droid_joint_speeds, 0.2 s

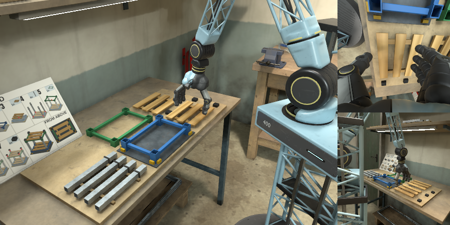R joints 69 25 -1 132 7 14 -19, 241 -478 108, 8 -14 -99, 52 -84 16, 112, tips 0 -71 176, 30 64 178, 0 64 178, -30 64 178. Torso joints 564. Base. Camera 831 584 718, -36 -81 -47, -91 41 -2

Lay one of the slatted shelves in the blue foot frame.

[0.12, 0.20, -0.15, -0.41, -0.14, 0.67, -0.11, 0.31, 0.000, 0.033, 0.003, 0.000, -0.011, 0.002, 0.000, -0.012, 0.001, 0.000, -0.012, 0.001, 0.000, 0.000, 0.000, 0.00]
